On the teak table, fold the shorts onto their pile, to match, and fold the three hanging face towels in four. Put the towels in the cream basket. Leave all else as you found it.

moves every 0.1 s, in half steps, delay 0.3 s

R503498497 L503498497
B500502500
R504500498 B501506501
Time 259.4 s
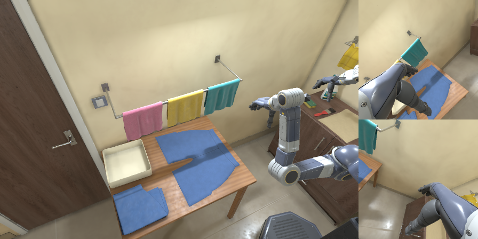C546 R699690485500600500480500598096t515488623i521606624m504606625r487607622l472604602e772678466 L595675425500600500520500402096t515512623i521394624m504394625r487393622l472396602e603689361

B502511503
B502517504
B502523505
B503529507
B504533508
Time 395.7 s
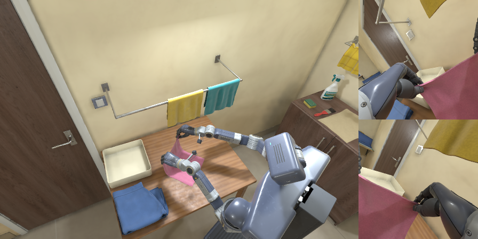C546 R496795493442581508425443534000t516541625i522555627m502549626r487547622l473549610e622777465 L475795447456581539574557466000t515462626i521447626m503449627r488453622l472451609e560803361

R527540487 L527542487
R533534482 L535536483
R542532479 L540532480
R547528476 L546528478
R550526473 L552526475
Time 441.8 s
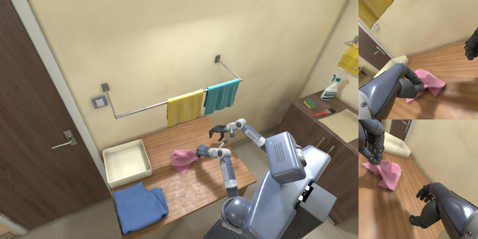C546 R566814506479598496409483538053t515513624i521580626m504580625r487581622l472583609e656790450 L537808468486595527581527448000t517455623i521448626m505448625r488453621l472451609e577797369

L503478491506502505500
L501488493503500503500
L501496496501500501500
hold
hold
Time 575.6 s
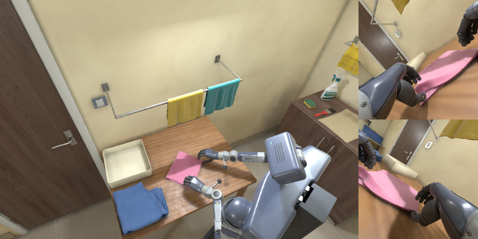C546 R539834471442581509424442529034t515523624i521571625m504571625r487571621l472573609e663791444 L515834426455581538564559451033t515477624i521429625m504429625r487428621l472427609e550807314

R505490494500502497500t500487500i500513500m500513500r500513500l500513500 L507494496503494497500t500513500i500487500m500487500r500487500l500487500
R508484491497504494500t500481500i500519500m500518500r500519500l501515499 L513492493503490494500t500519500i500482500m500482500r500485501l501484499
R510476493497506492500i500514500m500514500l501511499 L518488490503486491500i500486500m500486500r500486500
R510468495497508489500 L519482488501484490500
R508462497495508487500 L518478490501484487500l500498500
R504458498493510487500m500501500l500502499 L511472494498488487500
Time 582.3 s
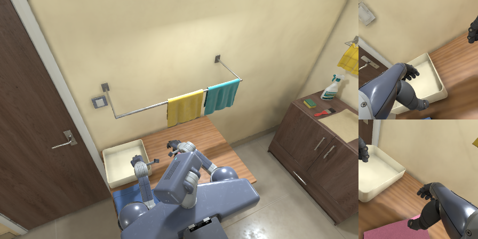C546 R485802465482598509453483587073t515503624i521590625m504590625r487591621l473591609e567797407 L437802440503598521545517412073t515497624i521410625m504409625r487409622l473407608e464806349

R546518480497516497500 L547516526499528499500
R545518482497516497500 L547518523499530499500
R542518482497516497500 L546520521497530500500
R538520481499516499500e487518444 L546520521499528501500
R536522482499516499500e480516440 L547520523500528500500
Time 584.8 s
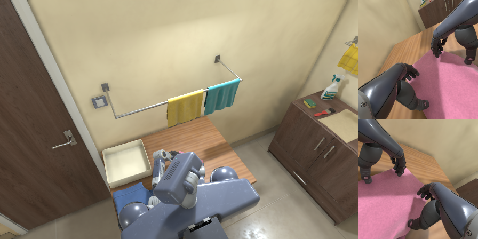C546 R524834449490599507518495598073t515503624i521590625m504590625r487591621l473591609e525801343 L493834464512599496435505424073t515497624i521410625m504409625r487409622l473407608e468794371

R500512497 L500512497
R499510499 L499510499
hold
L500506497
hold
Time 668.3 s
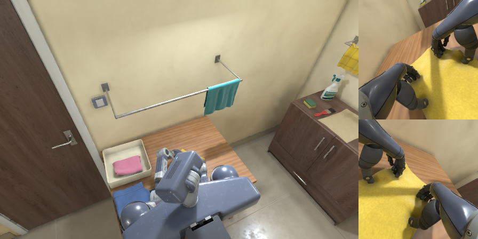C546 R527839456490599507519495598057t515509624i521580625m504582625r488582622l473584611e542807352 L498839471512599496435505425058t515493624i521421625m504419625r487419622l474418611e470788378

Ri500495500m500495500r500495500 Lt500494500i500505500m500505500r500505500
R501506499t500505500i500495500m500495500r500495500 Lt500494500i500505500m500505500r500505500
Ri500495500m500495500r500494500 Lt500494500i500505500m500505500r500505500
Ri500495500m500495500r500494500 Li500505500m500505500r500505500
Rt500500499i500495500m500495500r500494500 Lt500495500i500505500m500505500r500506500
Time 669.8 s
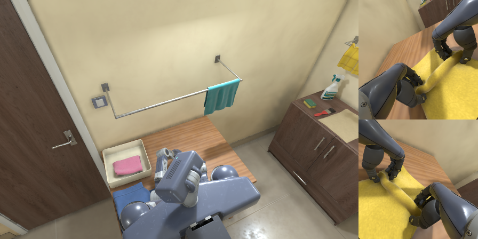C546 R527839456490599507519495598033t515512624i521557626m504562626r488557622l472590609e542807352 L498839471512599497435505425025t515481624i521443626m504439626r488441622l472410609e470788378

Rm500494499r500494500 Lm500507499r500507499
Rm500494499 Li499502500m500506500r500506499
Rm500494499 Lm500506500r500505500
Lt500491499i499504498m500503498
Rt500508500m499500500 Lt501475495i499511496m501506496r500503499
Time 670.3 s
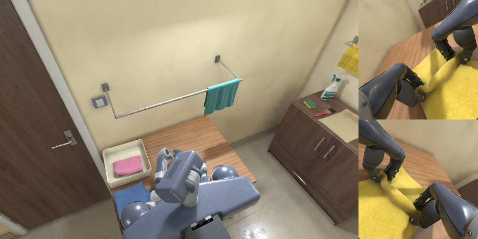C546 R527839456490599507519495598023t515512625i521546624m504554626r488549622l472590609e542807352 L498839471512599497435506425017t515480624i522450626m504447626r488448622l472410609e470788378

Rt501522497i499494497m500497498l500499500 Lt503463488i498517492m501509494l500501500
Rt502536491i498487494m500493496 Lt503461484i498518490m501511494
Rt504542485i498483491m501489495l500498501 Lt503462484i497519490m500511495l500502501
Rt504538486m501490496l500497501 Lt503462484m501511495l500503501
Lm501511495
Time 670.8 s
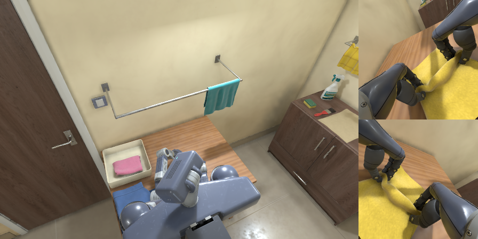C546 R527839456490599507519495598015t515517625i520544623m504550625r488547622l472590609e542807352 L498839471512599497435506425007t516474624i521454624m505451624r487452622l472410609e470788378

Rt504538485m501491496l500499500 Lt503461483l501500500
Rt504539485 Ll501499500
Lt503460483
Rt504539484l500499500
Rt504539484 Ll500499500
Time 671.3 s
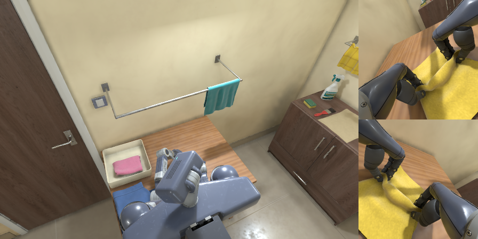C546 R527839456490599507519495598006t515524624i521544624m504545624r488546622l472586610e542807352 L498839471513599497435506425004t517473624i521454624m504453625r487452622l472413610e470788378

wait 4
R503502497 L497504497
R503498497 L497498497
R503488497 L497490497
R503478497 L497478497t503461482
R501470499t504539484 L499470499
R500466497 L499466499
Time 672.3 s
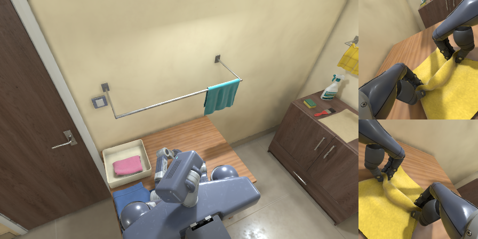C546 R527838456490599507519495598005t515525624i521545624m503545624r488546622l472586610e542807352 L498838471512599496435505425004t517472624i521454624m503453625r487453622l472412610e470789378

R500464497 L497464497
R499466499501498499500 L496464496
R497468497 L494466497503498500500
R497472497503498500500 L494470497
R499480499 L496480496501498499500
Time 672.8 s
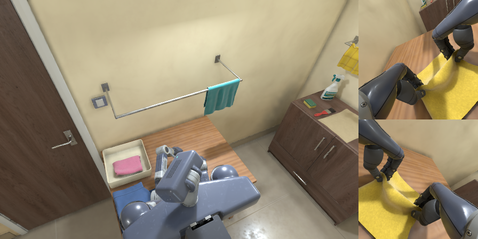C546 R527830456490599507519495598005t516526624i521546624m503545625r488546622l472586610e544808354 L498830470512599497435505424003t517472624i521453624m503453625r487453621l472412610e471788378

R500486497 L497488497
L497494497
hold
hold
hold
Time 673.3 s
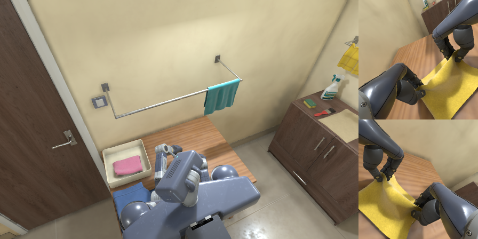C546 R527825456490599509518493598005t516526624i521546624m503545625r488546622l472586610e545808357 L497825470513599498436507424003t517472624i521453624m503453625r487453621l472412610e471789377

R500498497 L499498499
R500492497 L499492499e509496503
R499484499501498499500 L497484497e509496503
R499470499 L497470497503498500500
R498456496501498499500 L496456496
R496444496503496497500 L493444493503496500500
R491438497504494498500 L489436495504496498500
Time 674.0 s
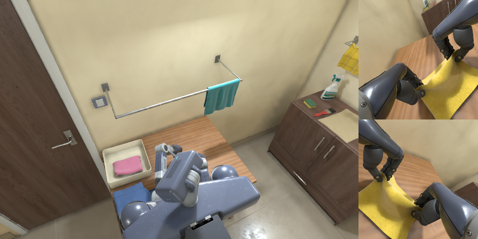C546 R527823456490599509517493598005t516526624i521546624m503546625r488546622l472586610e546809358 L497823470513599498436507424003t517472624i521453624m503453625r487453621l472412610e472789378

R489442497504494498500 L484440493506494497500
R486448498504494498500 L481448491506494497500
R479454496506492497500 L474456487504492498500
R470458494507488498500 L467460485506490497500
R456462491507486498500 L457464481506490497500
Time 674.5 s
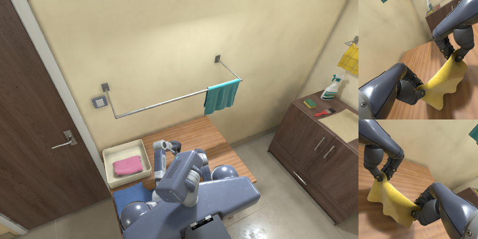C546 R525809456492599512514489598005t516526624i521546624m503546625r488546622l472586610e552810369 L495809469514599503439511422003t517471624i521453625m503453625r487453621l472412610e473788378

R445464489507486498500 L448468479506488497500
R436466489507484498500e516486565 L441470478507486498500
R430470489507482498500 L437472473506486500500
R428474489507482498500 L433474472507486498500
R423478488507482498500 L430478472506486497500e488512489
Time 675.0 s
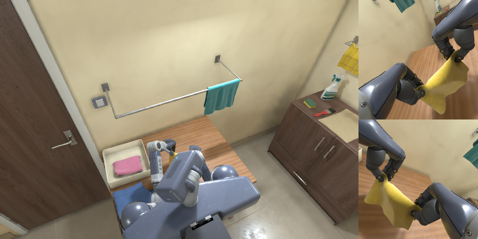C546 R516798456492598517503483598005t516526624i521547624m503546625r488546622l472586610e556809382 L485799466516598509447517417003t516471624i521453625m503453626r487453621l472412610e471791375

R423482491508482500500 L430482472507484498500e490510490
R429488493508484500500 L429486474506484500500e488510489
R433492498508484500500 L433488475507486498500
R435496499508486500500 L436492478507486498500
R436498500508486500500 L437496482508486500500
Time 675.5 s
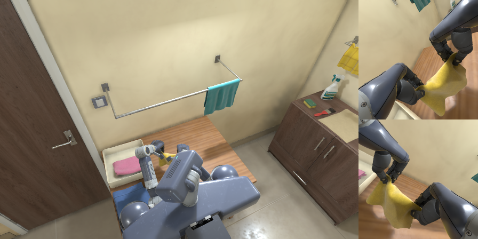C546 R496792454491597523487476596005t517527624i521547625m503546625r488546622l472586610e556804399 L467792460515597518459523412003t515471624i521453625m503452626r487453621l472412610e468795371

R436498503508486500500 L437498485507486501500
R437498506508486500500 L436498486506486500500
R437498509507486501500e481482532 L436500489507486498500
R435498510507486501500e481480532 L435498493508486500500
R434498512509486503500e480482527 L432498493509484503500t505462483
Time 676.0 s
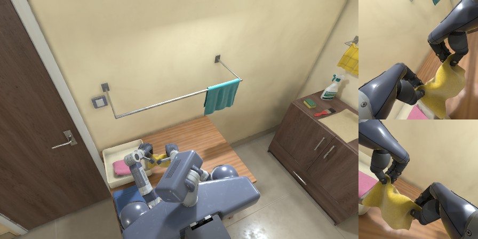C546 R478791454488595528474469592005t518527624i521548625m503546625r488546622l472586610e550801407 L449791455513596527472529409003t515471624i521453625m503452626r487453621l472412610e463798368

R435498513509486503500 L432498496509486503500
R437498514510486501500 L432500499508486500500
R437498514510488501500 L434500500510486501500
R438500516510488504500 L435500502509486503500
R441498519510488504500 L438498505510488501500e490494510
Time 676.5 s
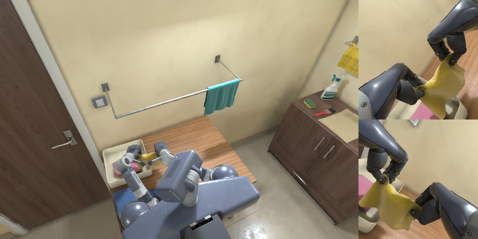C546 R460791458484593533463463585004t519528624i521548625m503546625r488546622l472586610e544795415 L430791454509593535484536408003t514470624i521453625m503452626r487453621l472412610e459799367

R443498520510490504500 L439498506511488503500e490494513
R444500521510490504500 L441500507513490504500e489496509
R447504521513490504500 L444502510513490504500
R448510523513492504500 L444506513513490504500
R448514525514492505500 L447512516514492505500
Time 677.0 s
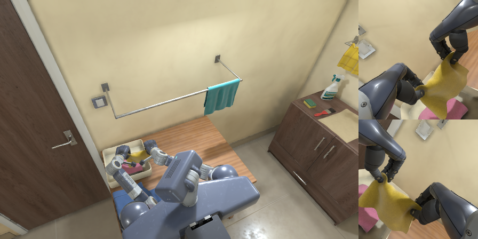C546 R442790464478589539455455577004t520528624i521549625m503546625r488546622l472586610e537790420 L412791455503590544494544410003t514470624i521453625m503451626r487453622l472412610e456798369

R448520528516492507500 L447518518514492505500
R451524528516492507500 L448524520517490505500
R453526530516492507500e479486505 L450528524517490505500
R456528530516494507500 L453530524516492507500
R464526526514496505500i497477488 L460526522516494507500
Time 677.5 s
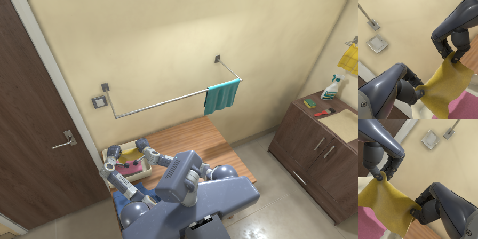C546 R427794471472583548451445567004t520529624i521549625m503546625r488546622l472586610e531787422 L396793460496584554499554416003t514470624i521452625m503451627r487453622l472412610e452797370

R472520521510496504500 L468522516511494505500
R483512515507496504500 L481512512509496503500
R493506510506498503500 L489506506506498503500
hold
R504500501 L500498500
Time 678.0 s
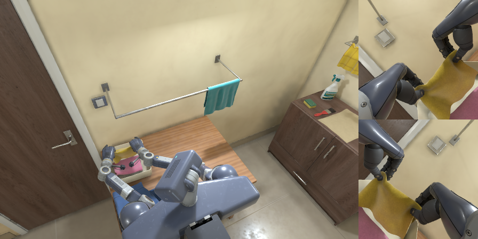C546 R415801479466576556450435557004t520530624i521550626m503546625r488546622l472586610e524784422 L384801467488576564502565424003t514469624i522452625m503451627r487453622l472412610e449796371

hold
hold
hold
hold
hold
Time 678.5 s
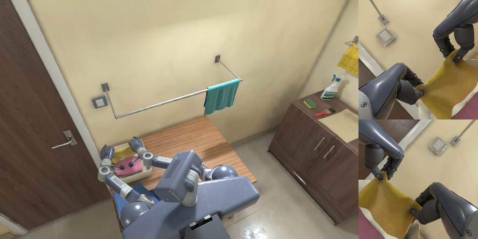C546 R413802480464574557450433555004t521530624i521550626m503546626r488546622l472586610e523784422 L382802468487574566502567426003t514469624i522452625m503451627r487453622l472412610e448796372

hold
hold
R502498504 L500498500
R499500510 L497500506
R493502516501500501500 L493504516503500500500
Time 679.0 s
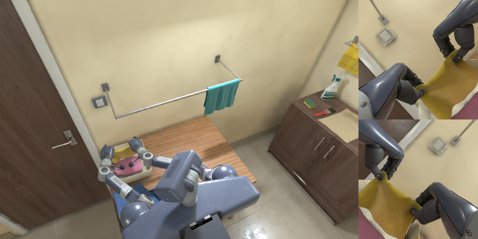C546 R413802481464574557450433555004t521530624i521551626m503546626r488546622l472586610e523784422 L382802469487574566502567426003t514469624i522452625m503451627r487453622l472412610e448796372

R491506521503502503500 L488506522504500501500
R489512523504500501500 L486512523
R491518524504500501500 L489518523503500503500
R495524517 L493522516
R499528507504500501500 L497526506504500501500
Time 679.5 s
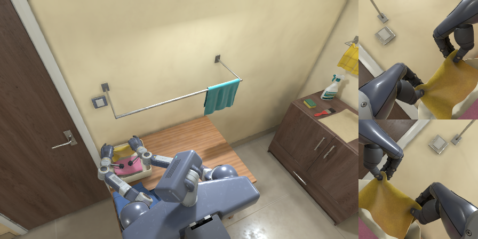C546 R411803485464573558451432555004t521530624i521551626m503546626r488546622l472586610e520782422 L380803473487573567502568427003t514469624i522452625m503451627r487453622l472412610e446794374

R504528498 L503528497506498503500
R507528490 L505528489
R514518477499500501500 L511518477499500499500
R517508467496500499500 L515508467494500497500
R517504464493500496500 L516504463491500497500e517514485
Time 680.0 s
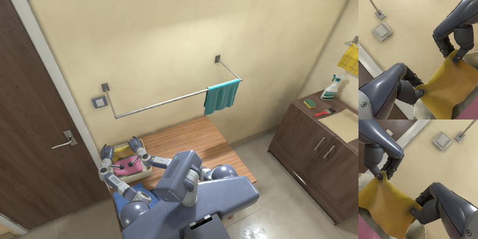C546 R410811488463571560451430553003t521530623i521551626m503546626r488546622l472586610e516781421 L379811475486571569501570429003t514469624i522452625m503450627r487453622l472412610e444793375

R516506466490500496500 L515506464491500497500
R515508470490502496500 L512508470490500496500
R512510476490500496500e510504501 L511512474489500495500
R511514477489500495500 L509512476489500495500
R511514480486500495500 L509514476486500495500
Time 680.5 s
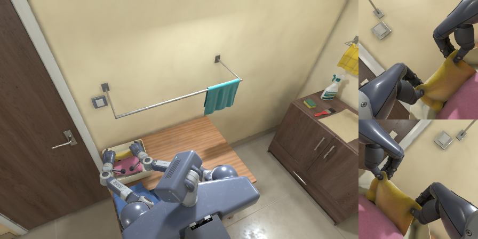C546 R413814479465575556450435557004t521530624i521551626m503546626r488546622l472586610e521786418 L382814467488575565502565424003t514469624i522452625m503451627r487453622l472412610e448797370

R511514480486500495500 L509514479486500495500
R511514480486500495500 L509514481487500496500
R509514481486500495500 L507514481487500496500
R509514484489500495500 L507514481486500495500
R508514486489500495500 L505514483486500495500
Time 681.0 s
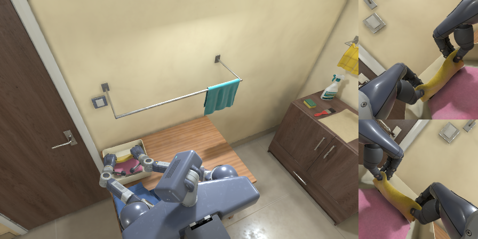C546 R415818473469583546447444564004t520530624i521550626m503546625r488546622l472586610e523788418 L384818461492583555505556417003t514469624i522452625m503451627r487453622l472412610e449799367

R508516486487500493500 L507516484487500496500
R509516484486500495500 L507516481487500496500
R511516483487500496500 L508516480487500496500
R512516481489500495500 L508516480489500495500
R511516480489500495500 L508516480489500495500
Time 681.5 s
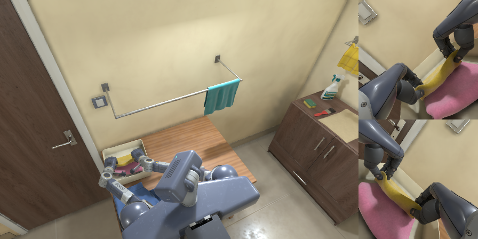C546 R417823468473589536444455570004t520529624i521550625m503546625r488546622l472586610e524788417 L386823456495589545508545411003t514470624i522452625m503451626r487453621l472412610e449800366

R509514481490500496500 L508516480489500495500
R509512484490500496500 L507512481490500496500
R508510488 L505510486493500499500
R507506493497500497500 L503506491
R504502496499500499500 L501504496497500500500
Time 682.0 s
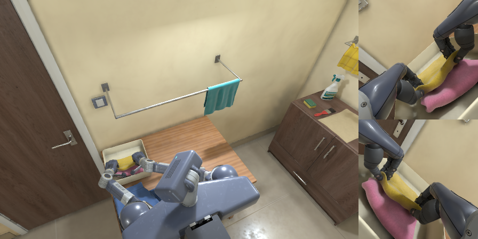C546 R419828463476593527443464574004t520529624i521550625m503545625r488546622l472586610e525790416 L388828451500593536509536407003t514470624i521452625m503451626r487453621l472412610e450801364

hold
hold
R503498497t499535485i497478489r500501500l500499500 L500498494t505463484
R504494496t498526491i499488495m501499498r500503500l500497500 L501496493t504473490i498509495m501503496r500495501l500501500
R505492494t496506498i500508500m500515501r498519501l500495500 L503494491t502494498i500488502m501487500r499481502l501508501
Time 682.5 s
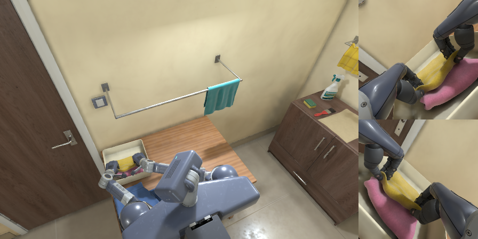C546 R420829462477594524443467575004t520529624i521550625m503545625r488546622l472586610e525790416 L389829450500594534510533406003t514470624i521452625m503451626r487453621l472412610e450801364

R504492496t495493500i500520501m500522501r499524501l500493500 L503492494t501509500i500476501m500474502r498474502l501510500
R504492496t494489500i499521500m501524501r500523500 L503492494t501514501i500479500m501480500r499480499l500506499
R503490494t495487501i498520498m501517500r500512499l500497499 L504492496t500515501i500482498m501486498l500503498
R501492493t498495501i499509499m501508500r501505499 L504492496t500506500i500493499m500496498r501496499l500499499
R503492494t500499500i499502499 L504490496t500501500i500499500m500499500l500500499
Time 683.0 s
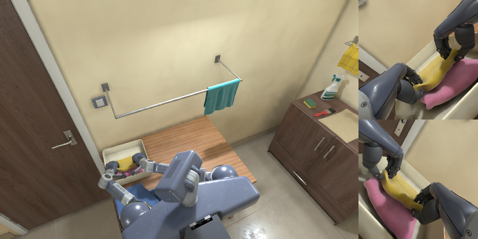C546 R421828461478594524443467575021t517527624i522563626m503563626r487567623l472579610e526790416 L389828449500594533510533406023t515472624i521435626m504432627r486432623l473422611e450801363

R503490494t501502500m500499500 L504490496t500499500m500501500
R504492496 L504492496
R504494496i500499501 L504496496i500501500
hold
R501498499
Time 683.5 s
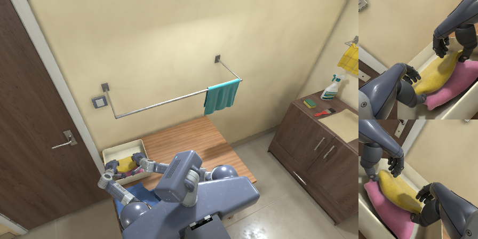C546 R421826460477594524443467575041t515519624i521575625m504574626r488575622l472577609e526790416 L389826448500594533510533406041t515481624i521425626m504425625r487426622l472423609e450802363

hold
hold
hold
R503498500
R503496500
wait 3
R504492498t500494500i500506500m500506500r500506500l501505500 L501490499t500506500i500494500m500494500r500493500l500495500
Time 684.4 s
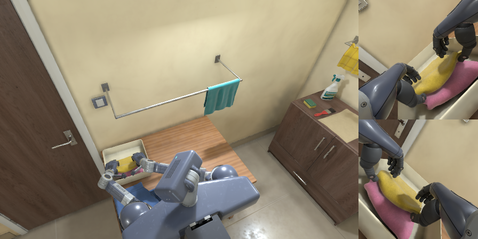C546 R421825460478594524443467575039t515520625i521574626m504574626r488575622l472577609e526791416 L390826447500594533510533406040t515481624i521426626m504426625r487426622l472423609e450802362

R504482498497502500500 L501480499499498499500
R506466497494504500500l500504500e496486513 L503466497497496497500l500495500
R506452497494504500500l500502500e495482517 L504454496496496496500
R510444498496504499500t500499500 L503444494496496499500
R511438500496502499500 L501440496496498499500e495484531
R514436500496502499500 L501436496496500499500
